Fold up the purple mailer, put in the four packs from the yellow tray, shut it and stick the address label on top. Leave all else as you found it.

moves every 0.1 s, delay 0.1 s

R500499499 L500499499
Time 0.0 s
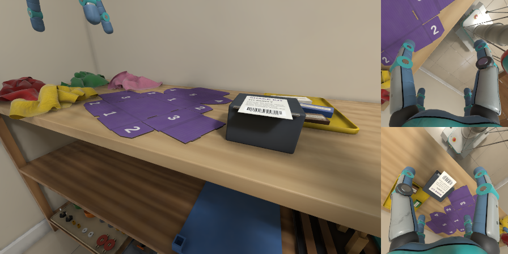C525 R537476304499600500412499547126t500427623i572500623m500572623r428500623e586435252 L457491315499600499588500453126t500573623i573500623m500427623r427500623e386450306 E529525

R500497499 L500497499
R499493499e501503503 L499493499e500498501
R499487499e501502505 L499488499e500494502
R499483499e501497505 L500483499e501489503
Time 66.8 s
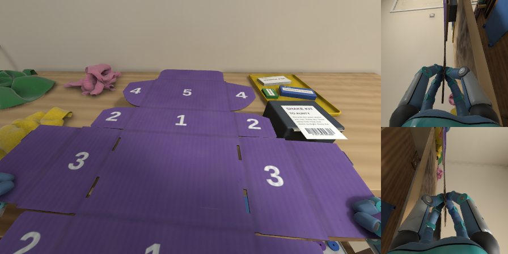C540 R556552268414498552535424555001t500494623i508500623m500508623r494500622e592537171 L438553277577496564545575451001t500506621i508500622m500492623r494500622e418541176 E500540

R501479500e498481500 L499479500e502481501
R501480500e498481500 L499479500e502481501
R501480500e498481500 L499480499e503481501
R501481500e497481501 L499481499t500477481i465499467r535499464e503481501
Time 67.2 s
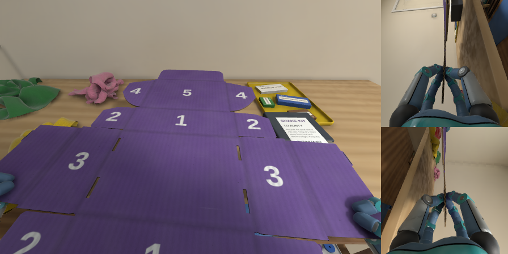C540 R556552268414498552535424555001t500494623i508500623m500508623r494500622e591537171 L438553277577496564545575451001t500506621i508500622m500492623r494500622e419541176 E500540

R501485500e496482502 L499486500e503482503
L499493500e503490503
hold
R501499500
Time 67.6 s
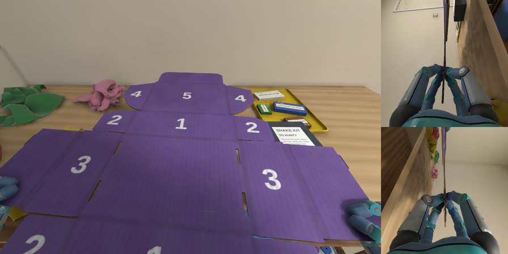C540 R556555268414498552535424555001t500494623i508500623m500508623r494500622e590537171 L438556277577496564545575451001t500506621i508500622m500492623r494500622e421541177 E500540

hold
hold
hold
B498500496
B493500488
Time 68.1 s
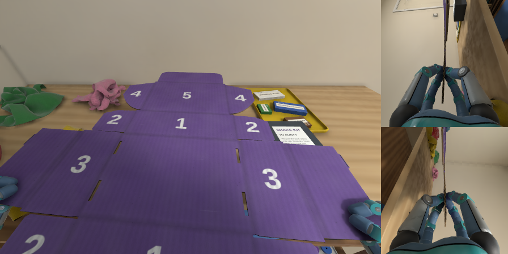C540 R556554268414498552535424555001t500494623i508500623m500508623r494500622e590537171 L438555277577496564545575451001t500506621i508500622m500492623r494500622e421541177 E500540

B487500476
L499498498 B482500465
R501498497 B476500455
L500499501 B471500445
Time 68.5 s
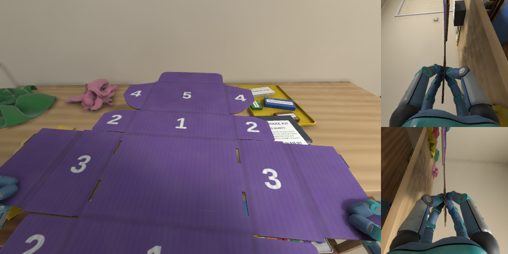C540 R556554268414498552535424555001t500494623i508500623m500508623r494500622e590537171 L438555277577495564545575451001t500506621i508500622m500492623r494500622e421541177 E500540

Lt500477482i465499467m501537464r535499463 B467500436
B464500428
B461500419
R502499500500501500500 Li465499467m501537464r535499463 B458501411
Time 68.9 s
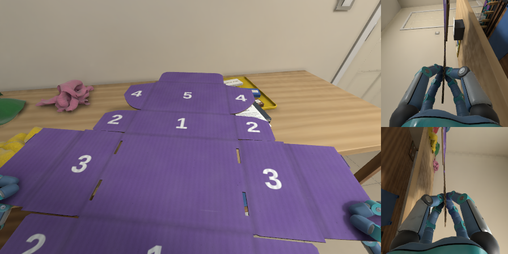C540 R556554268414498552535424555001t500494623i508500623m500508623r494500622e590537171 L438555277577495564545575451001t500506621i508500622m500492623r494500622e421541177 E500540

L500498500i465499467m501537464r535499463 B456502407
Li465499468m501537464r535499463 B455502405
B455502403
B456504405
